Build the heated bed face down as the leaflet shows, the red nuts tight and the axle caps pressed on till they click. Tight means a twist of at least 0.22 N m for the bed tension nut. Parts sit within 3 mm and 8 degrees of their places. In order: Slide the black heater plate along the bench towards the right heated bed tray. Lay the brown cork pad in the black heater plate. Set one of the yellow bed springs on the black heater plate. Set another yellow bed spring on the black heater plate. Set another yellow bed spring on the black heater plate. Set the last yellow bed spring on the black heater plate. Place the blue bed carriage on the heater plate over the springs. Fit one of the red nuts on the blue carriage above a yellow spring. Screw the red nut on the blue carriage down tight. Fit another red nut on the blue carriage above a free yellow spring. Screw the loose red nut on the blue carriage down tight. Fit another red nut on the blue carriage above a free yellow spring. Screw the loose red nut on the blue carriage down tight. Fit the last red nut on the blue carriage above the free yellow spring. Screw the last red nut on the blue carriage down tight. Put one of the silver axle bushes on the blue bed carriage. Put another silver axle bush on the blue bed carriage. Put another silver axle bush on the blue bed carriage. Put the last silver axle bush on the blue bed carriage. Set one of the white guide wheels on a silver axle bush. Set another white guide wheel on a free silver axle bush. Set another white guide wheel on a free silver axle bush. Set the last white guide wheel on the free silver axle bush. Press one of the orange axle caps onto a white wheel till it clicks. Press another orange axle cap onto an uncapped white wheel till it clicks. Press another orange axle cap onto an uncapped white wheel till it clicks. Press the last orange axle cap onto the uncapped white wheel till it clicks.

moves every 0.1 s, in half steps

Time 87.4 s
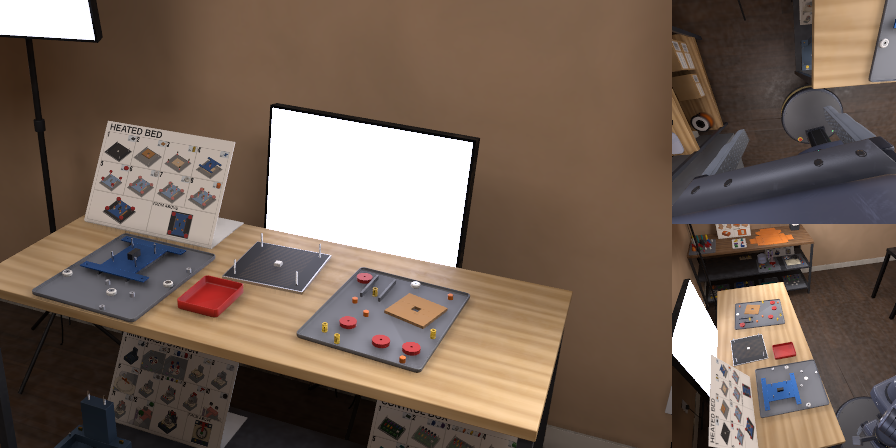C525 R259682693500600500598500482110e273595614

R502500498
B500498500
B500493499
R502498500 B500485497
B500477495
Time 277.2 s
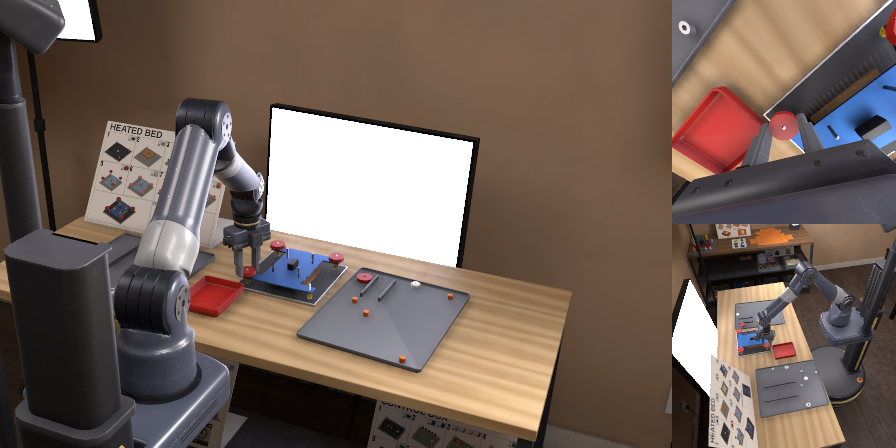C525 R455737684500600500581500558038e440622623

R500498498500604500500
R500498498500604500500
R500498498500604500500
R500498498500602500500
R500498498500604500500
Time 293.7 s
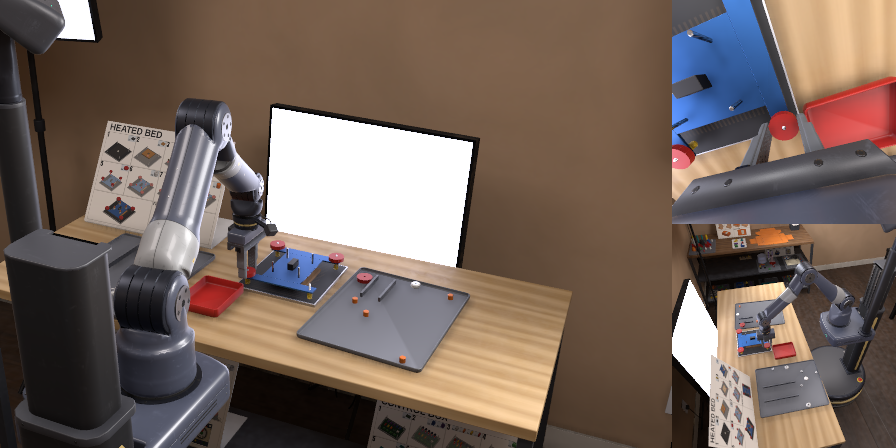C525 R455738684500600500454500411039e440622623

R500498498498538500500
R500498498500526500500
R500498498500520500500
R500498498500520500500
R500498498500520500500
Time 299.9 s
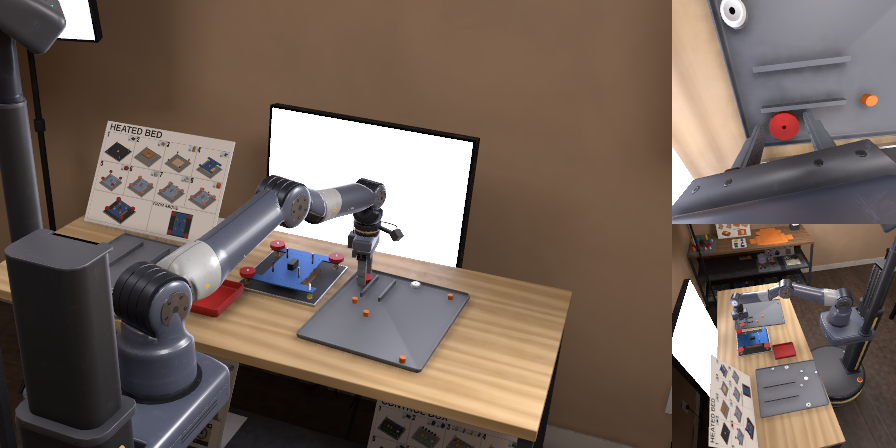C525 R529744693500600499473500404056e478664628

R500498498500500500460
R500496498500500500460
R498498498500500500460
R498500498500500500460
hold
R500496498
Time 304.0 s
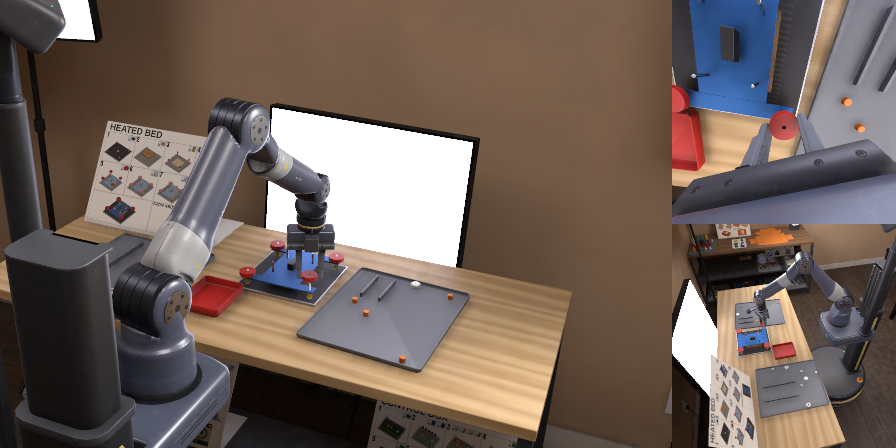C525 R494731667500600500600500507039e459619612

R500502498
hold
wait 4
R500502498
R500506498
R500508498
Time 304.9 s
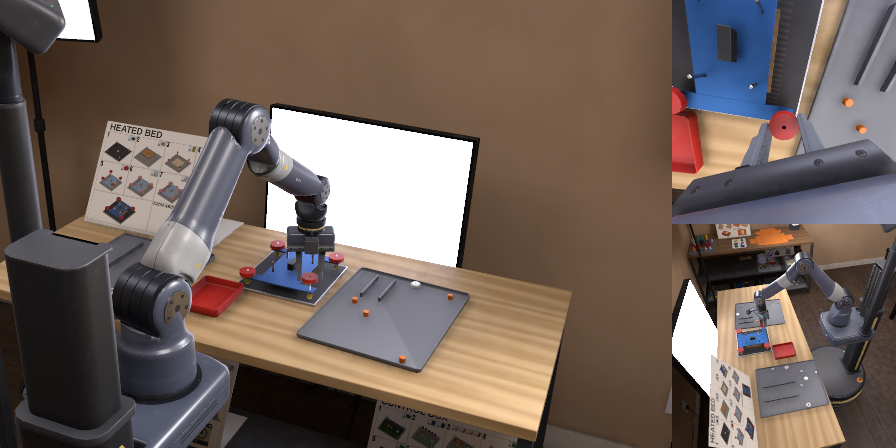C525 R494732668500600500600500507039e459619612

R500510498
R500510498
R500510498
R500510498
R500510498
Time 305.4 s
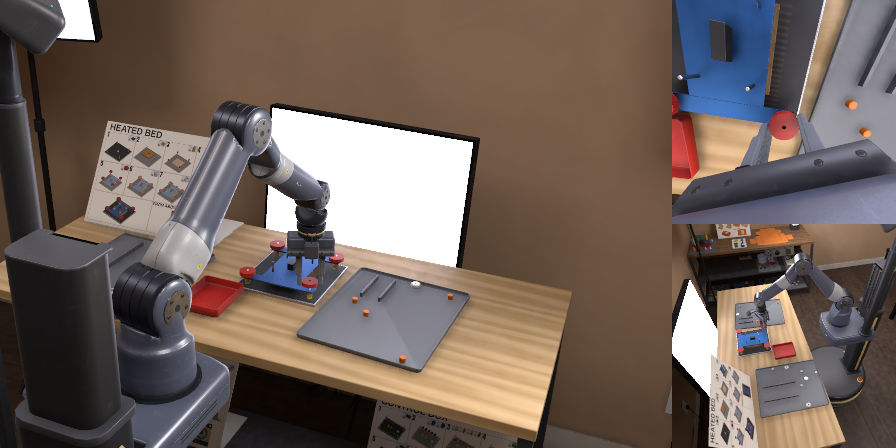C525 R494735668500600500600500507039e460621614

R500510498
R500510498
R500508498
hold
R500498498
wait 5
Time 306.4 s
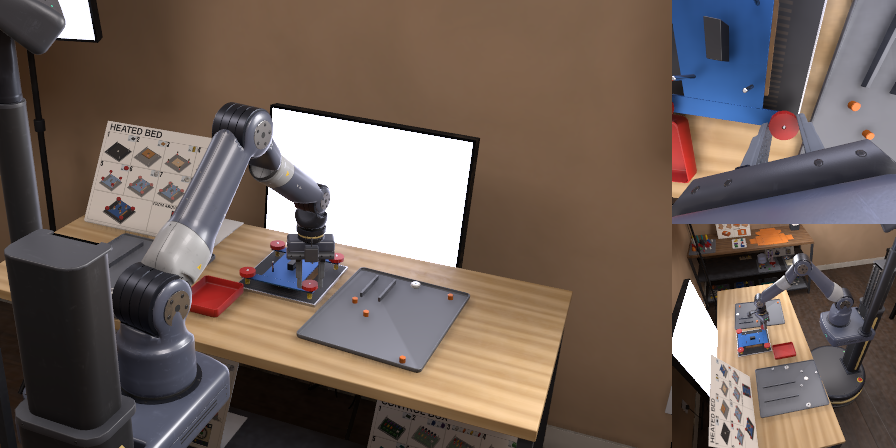C525 R495737667500600500600500507039e460622614

R500498500500544500500
R500498500500588500500
R500498500500604500500
R500498498500604500500
R500498498500606500500
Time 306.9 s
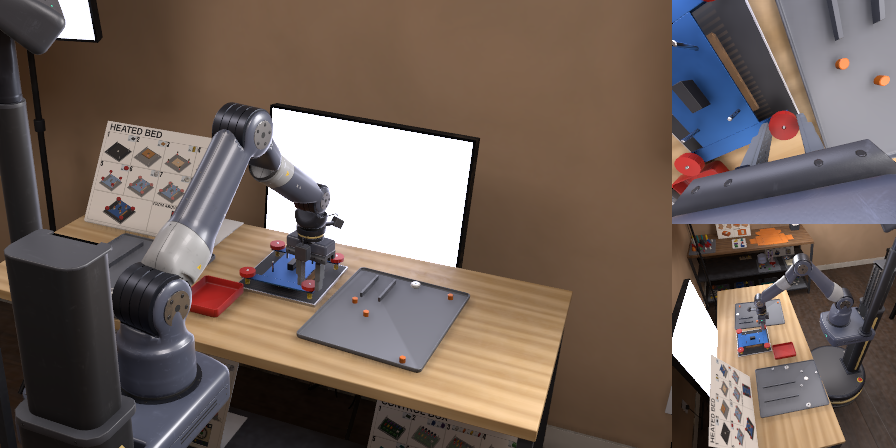C525 R495737667500600500580500440039e460622614

R500498498500606500500
R500498498500606500500
R500498498500604500500
R500498498500604500500
R500498498500604500500
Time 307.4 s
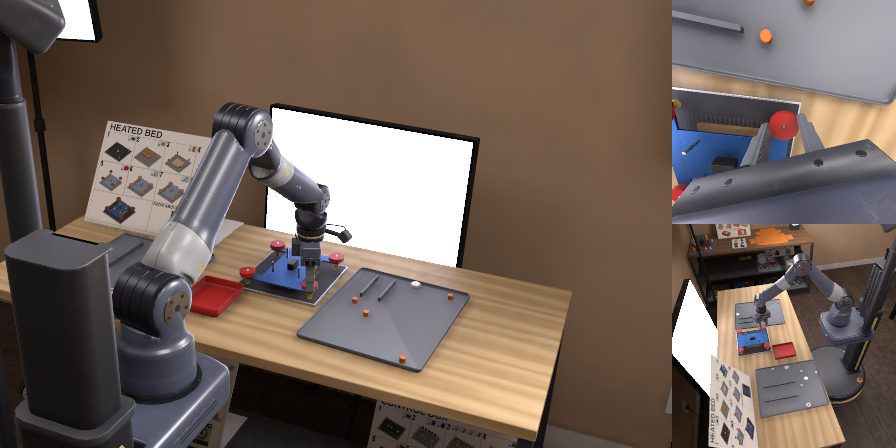C525 R495737667500600500492500400039e460622614

R500498498498604500500
R500498498498606500500
R500498498498604500500
R500498498498604500500
R500498498500604500500
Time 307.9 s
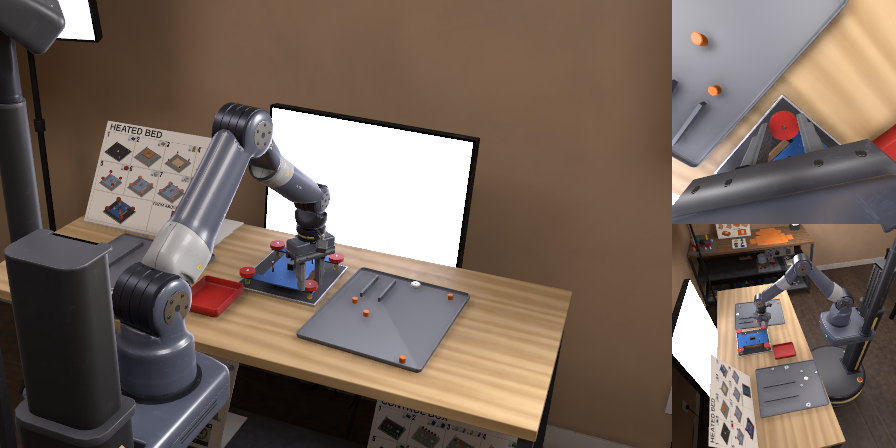C525 R495737667500600500413500451039e460622615

R500498500500606500500
R500498500500604500500
R500498500500598500500
R500498500500560500500
R500498500500522500500
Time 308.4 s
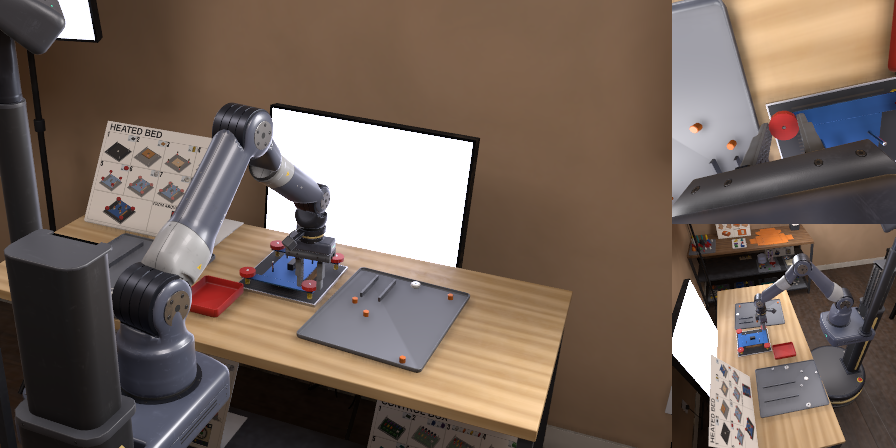C525 R495737667500600500406500534039e460622615

hold
hold
R500498498500490500514
R500500498500474500509
R498500498500440500500
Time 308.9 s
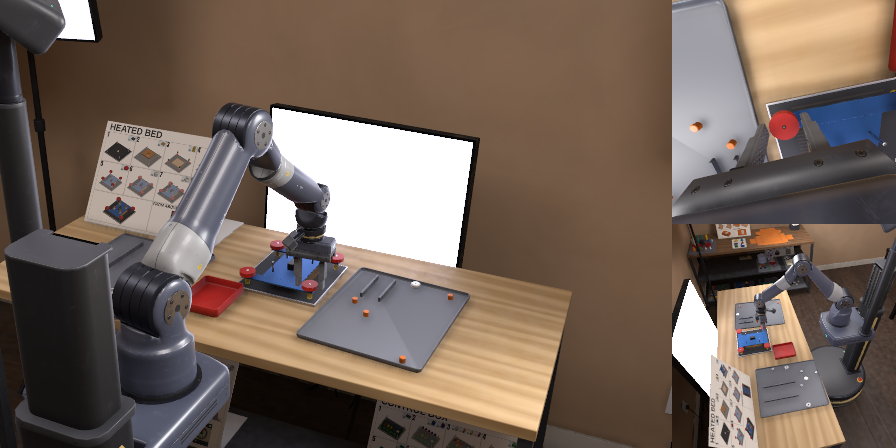C525 R495737667500600500405500531048e460622615

R498500498500408500500
R500498498500394502500
R500498498500390502500
R500500498500392500500
R500500498502390500500
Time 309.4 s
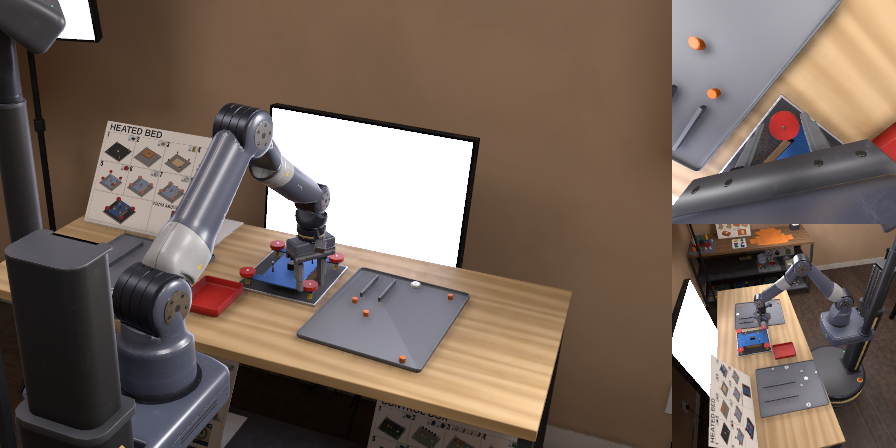C525 R495737667500600499421500438048e460622615

R500498498500390500500
R500498498500390500500
R498498500500392500500
R500498498500392500500
R500498498500392500500
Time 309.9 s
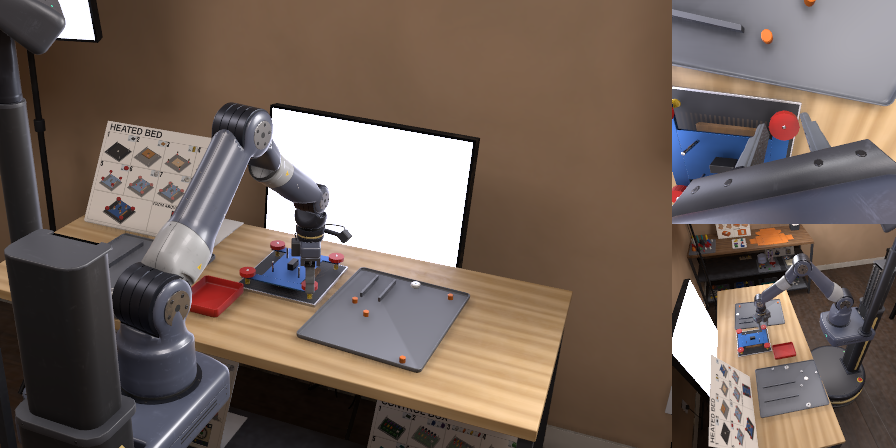C525 R495737668501600500513500401048e460622615

R500498498500390502500
R500498500500392502500
R500500498500390500500
R498500498500392500500
R498498498502392500500
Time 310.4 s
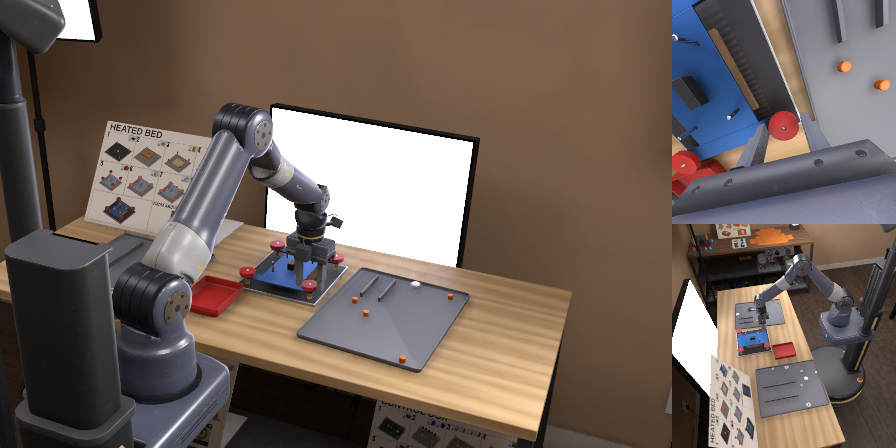C525 R495737667500600500592500460048e460622615

R500498498502392500500
R500498498500392500500
R500498500500392500500
R500498500500390500500
R500498498500390500500
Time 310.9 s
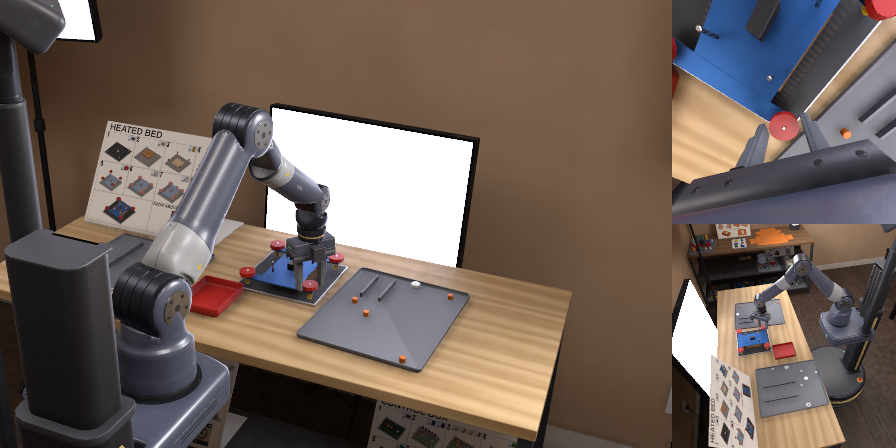C525 R494737668500600500587500549048e460622614

R498500498500390500500
R498500498500392500500
R500498498500392500500
R500498498500390500500
R500498498502390500500
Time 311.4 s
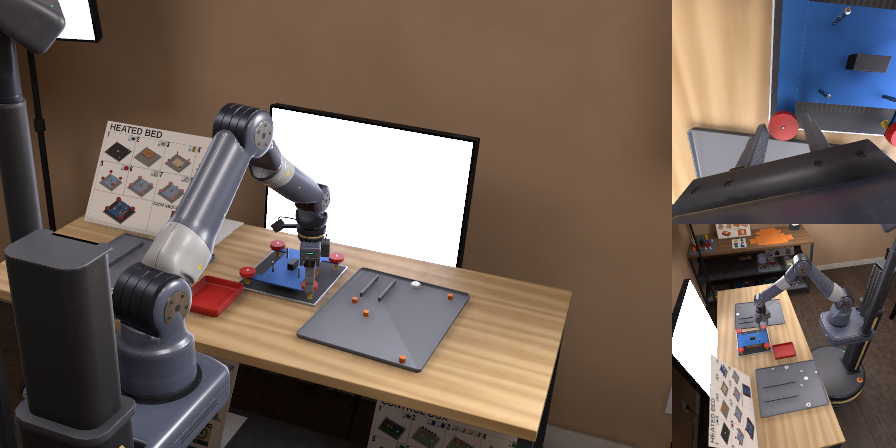C525 R495737668500600500492500600048e460622615

R500498498502390500500
R500498498500398500460
R498500498500432500460
R498500498500470500460
R498500498500492500460
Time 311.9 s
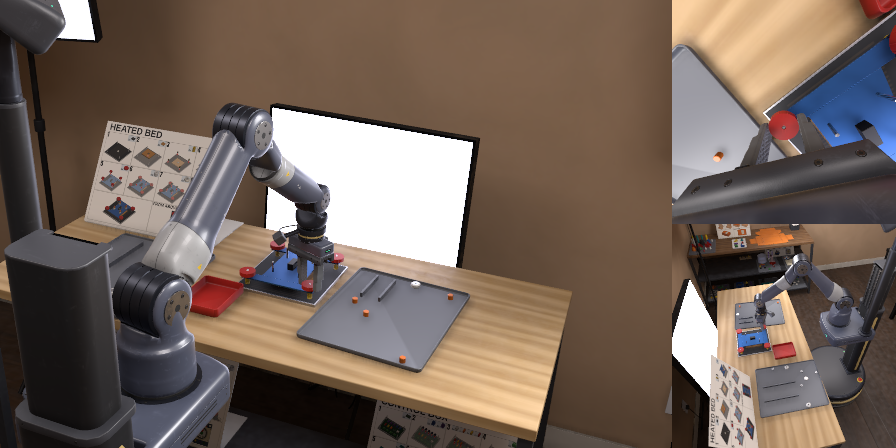C525 R495737668500600500428500570039e460622615

hold
hold
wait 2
R498500498500544500500
R498500498500586500500
R498500498500602500500
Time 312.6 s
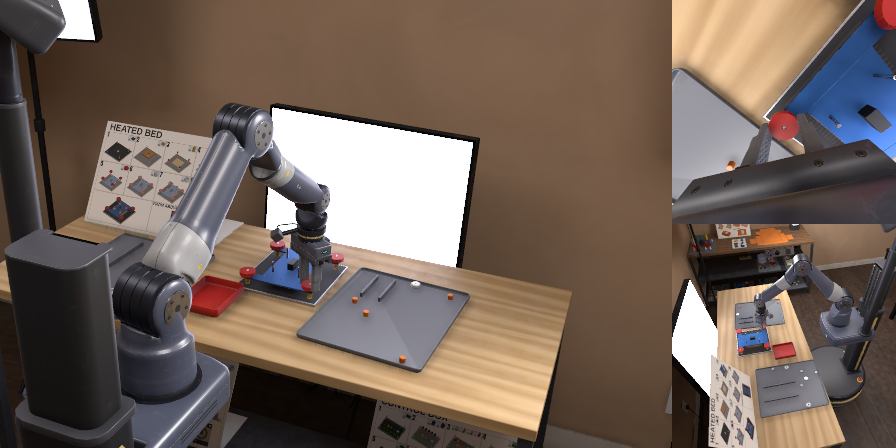C525 R495737667500600500452500588039e460622615

R498498498500606500500
R498498498500608500500
R498498498500606500500
R498498500500604500500
R500498500500606500500
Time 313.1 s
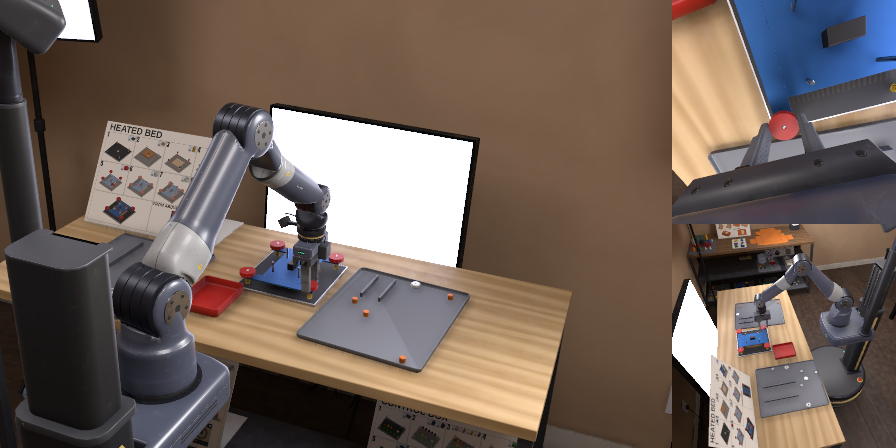C525 R495737667500600500546500589039e460622614

R500498500500606500500
R500498500500606500500
R500498500500604500500
R500498500500602500500
R500498500500606500500
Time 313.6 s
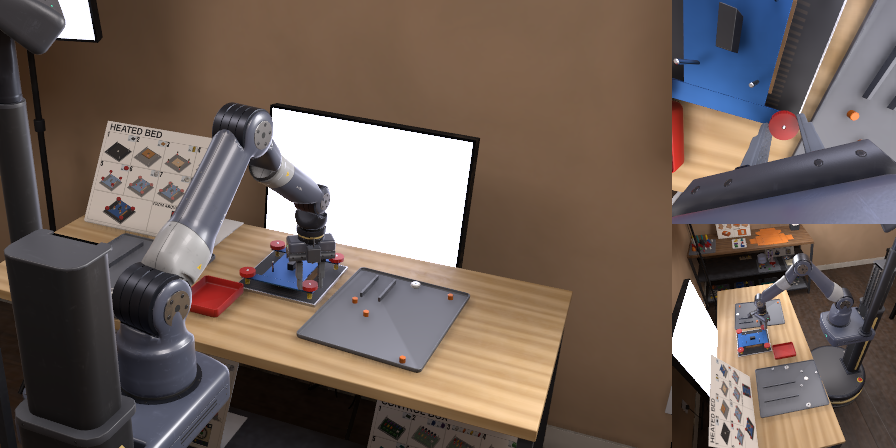C525 R495737667500600501599500511039e460622614

R500498500500604500500
R500498500500602500500
R500498500500604500500
R500498500500604500500
R500498500500606500500
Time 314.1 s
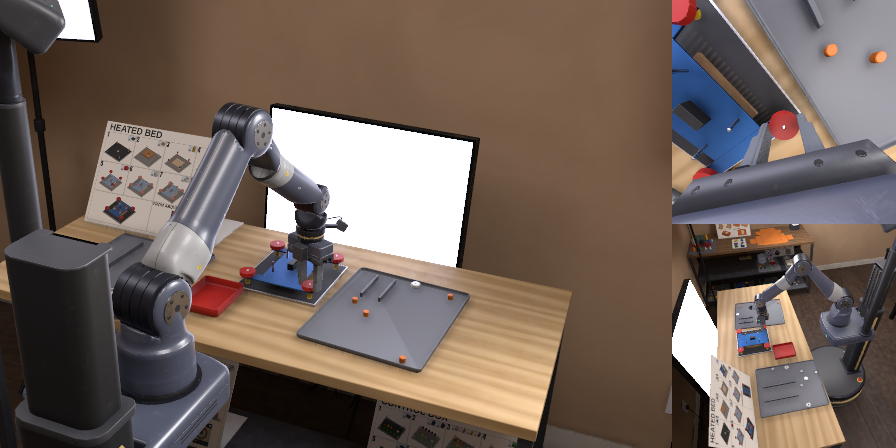C525 R494737667500600500572500430039e460622614

R500498500500604500500
R500498498500602500500
R500498498498604500500
R500498498498604500500
R500498498500604500500
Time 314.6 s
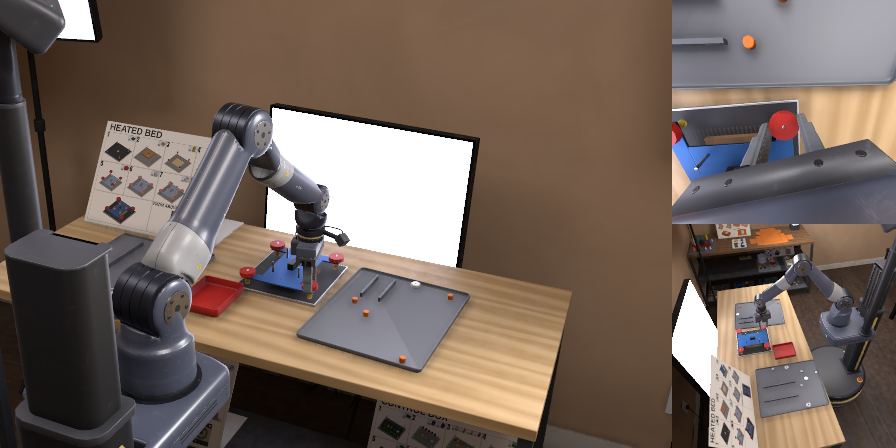C525 R494737667500600500472500404039e460622615

R500498498498604500500
R500498498498604500500
R500498498500606500500
R500498498500606500500
R500498498500604500500
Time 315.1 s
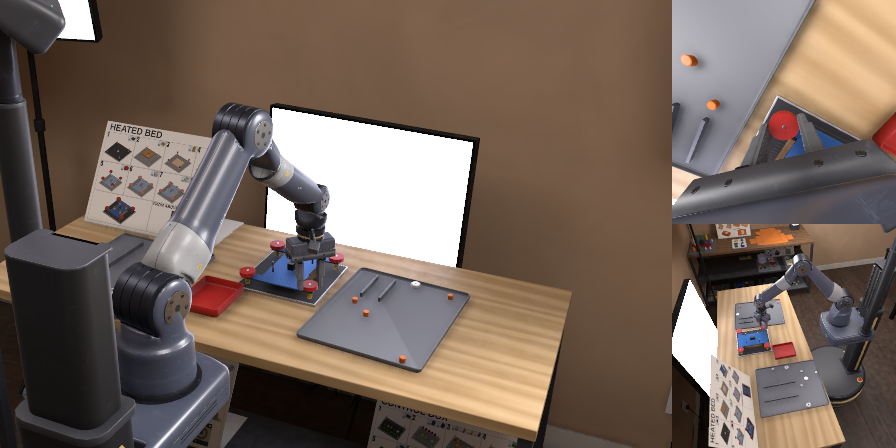C525 R494737668500600500404500471039e460622615

R500498498500602500500
R500498498500596500500
R500498498500560500500
R500498498500522500500
hold
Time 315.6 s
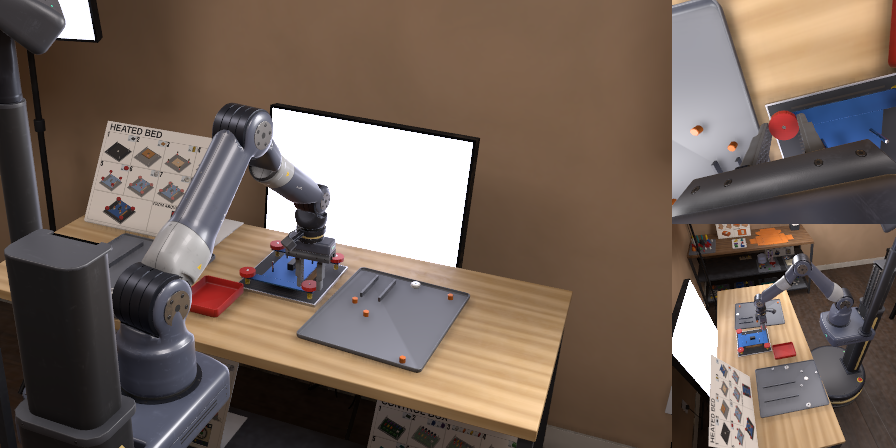C525 R495737668500600500406500535039e460622615

hold
R500498498500492500514
R500498498500476500509
R498500498500442502500
R498500498500410502500
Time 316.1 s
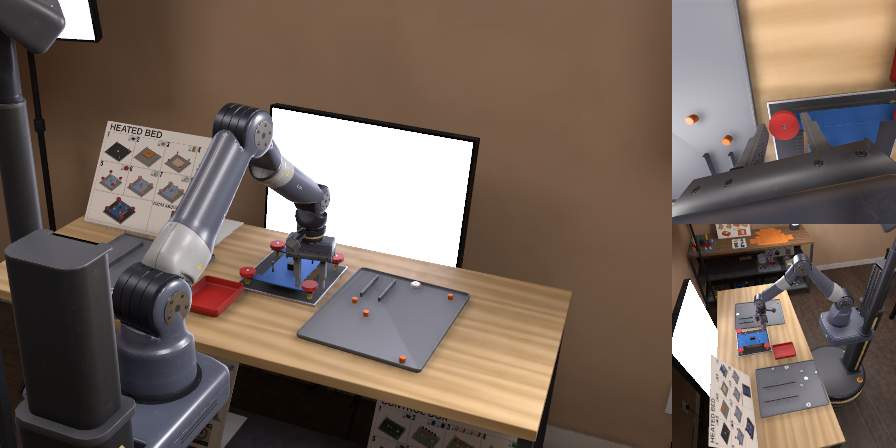C525 R494737668500600500401500513048e460622615

R500498498500394500500
R500498498500392500500
R500498498500392500500
R500500498500392500500
R498498498502390500500
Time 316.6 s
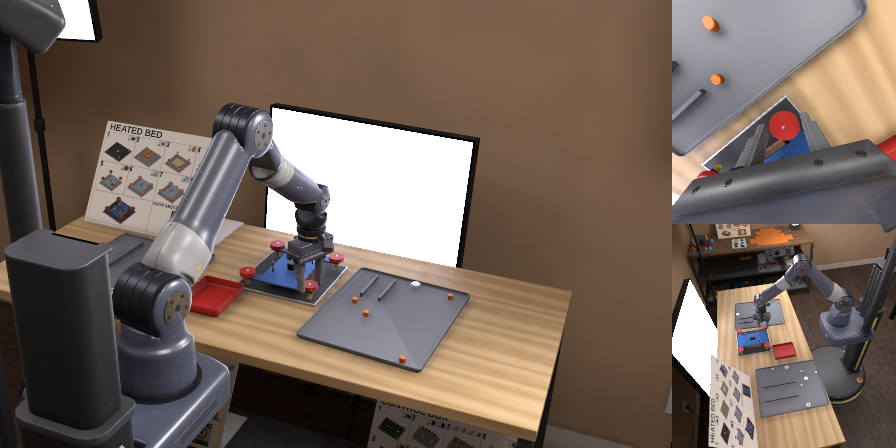C525 R495737667500600499436500424048e460622615

R498498498500390500500
R500498498500390500500
R500500500500392500500
R500500498500392500500
R500498498500390500500
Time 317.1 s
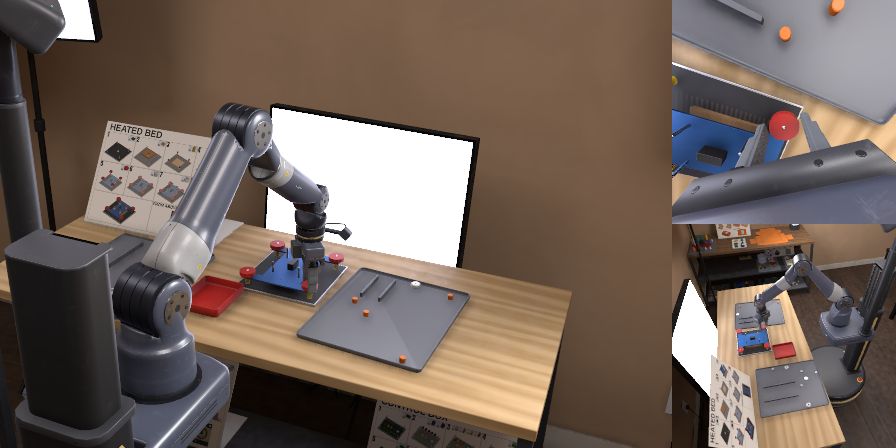C525 R494737667501600500533500406048e460622615

R500498498500392502500
R500498500500392502500
R500498500500392500500
R500498498500392500500
R498498498500392500500
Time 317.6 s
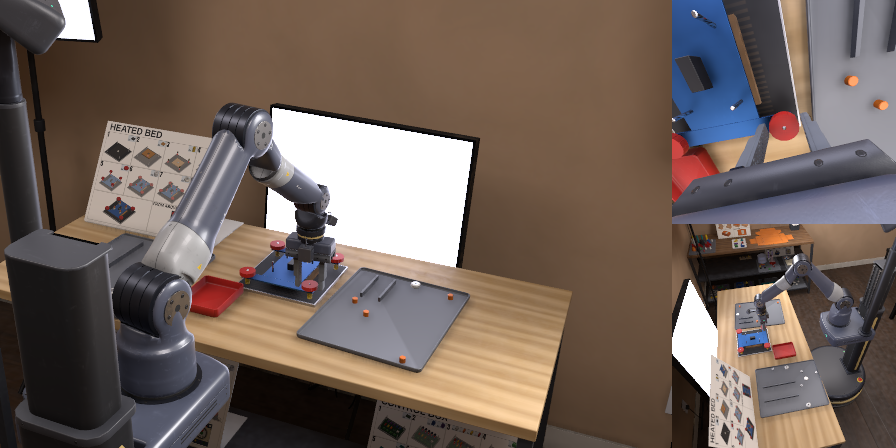C525 R495737668500600500595500470048e460622615

R500500498502392500500
R500500498502392500500
R500498498500390500500
R500498498500392500500
R500498498500392500500
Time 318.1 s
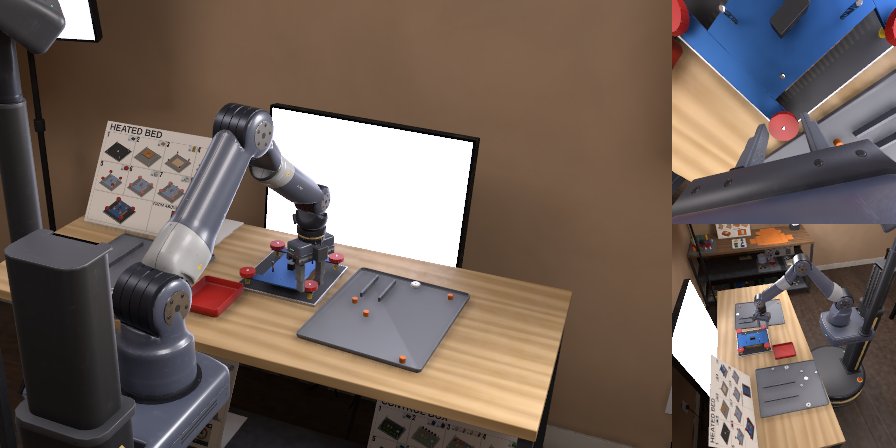C525 R495737668500600500568500573048e461622615

R500498498500392500500
R498498498500392500500
R498500498500390500500
R500500498500392500500
R500498498502392500500
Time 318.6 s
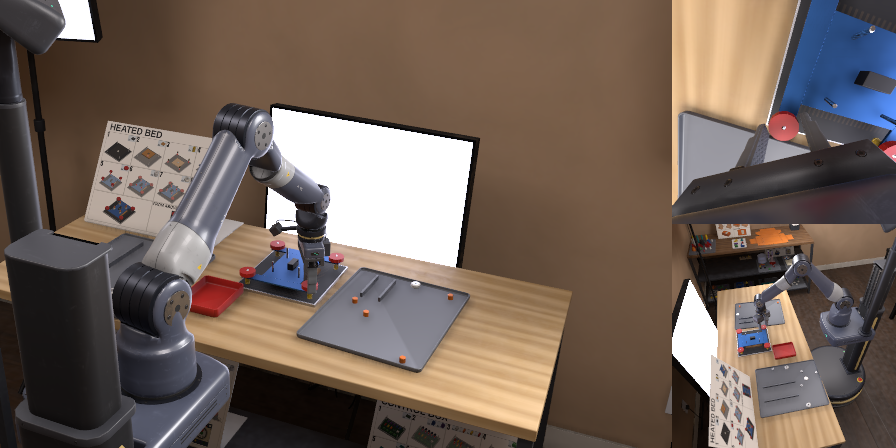C525 R494737668500600500482500598048e461622615

R500498498502398500460
R500498498500432500460
R498498498500470500460
R498498498500490500490
R498498498500498500490
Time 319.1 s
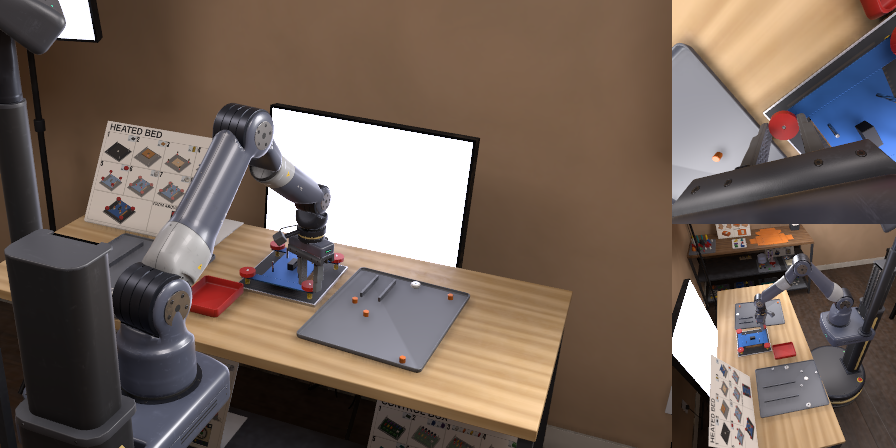C525 R495737668500600500428500569039e460622615

R498498498500500500490
hold
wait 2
R498498498500544500500
R498498498500588500500
R498498498500604500500
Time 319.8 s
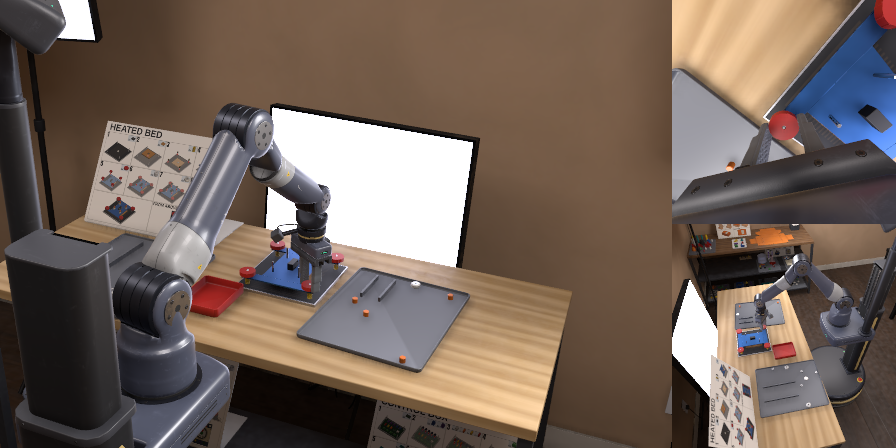C525 R495737668500600500444500583039e461622615

R498498498500606500500
R498498498500606500500
R498498498500606500500
R498498500500606500500
R498498500500606500500
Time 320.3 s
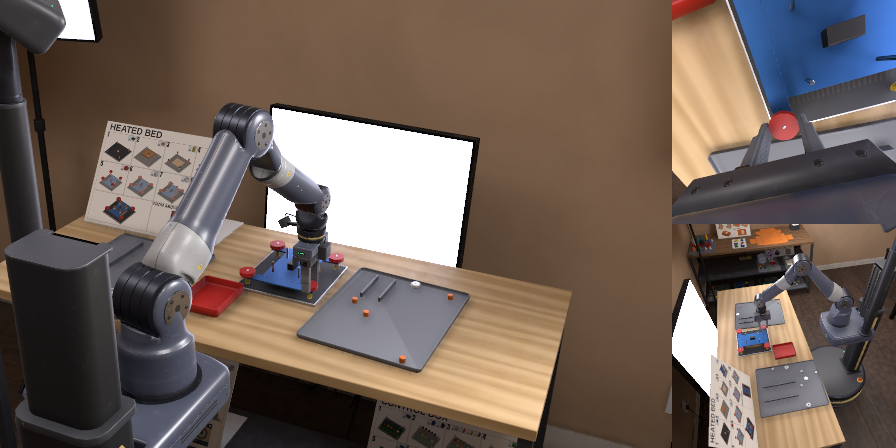C525 R495737667500600501546500589039e461622614

R498498500500606500500
R500498500500604500500
R500498500500604500500
R500498500500606500500
R500498500500604500500
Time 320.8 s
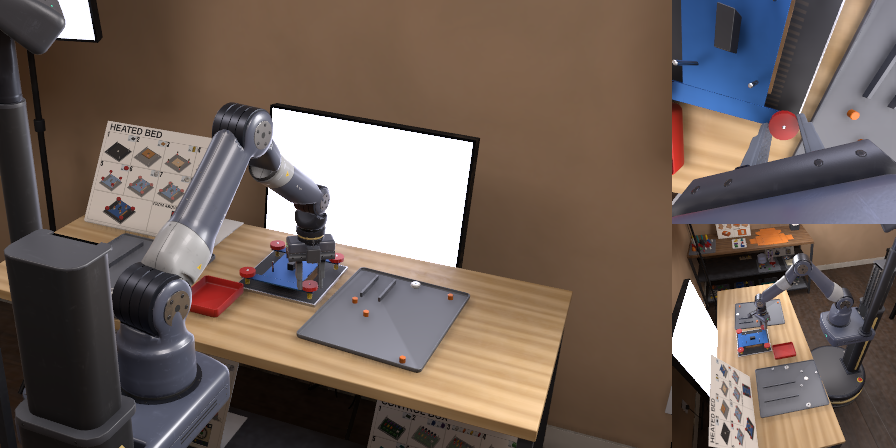C525 R495737667500600501600499510039e460622614

R500498500500604500500
R500498500500604500500
R500498500500604500500
R500498500500604500500
R500498500500604500500
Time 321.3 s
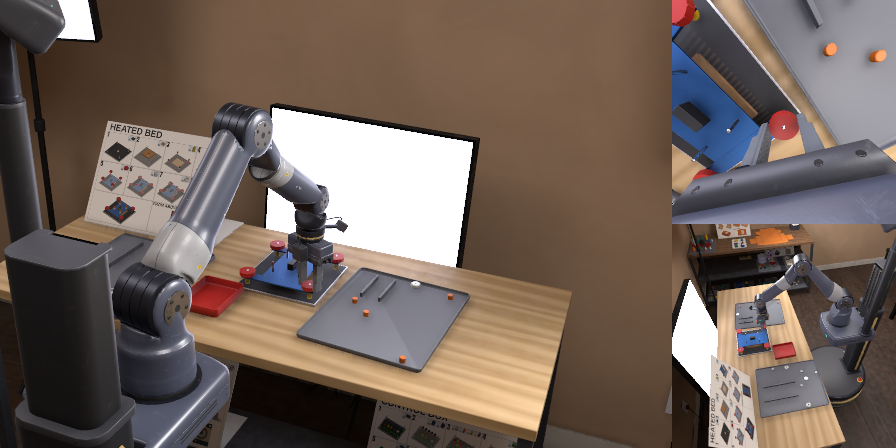C525 R494737667501600500564500423039e460622615

R500498500500604500500
R500498498500604500500
R500498498500604500500
R500498498500604500500
R500498498500604500500
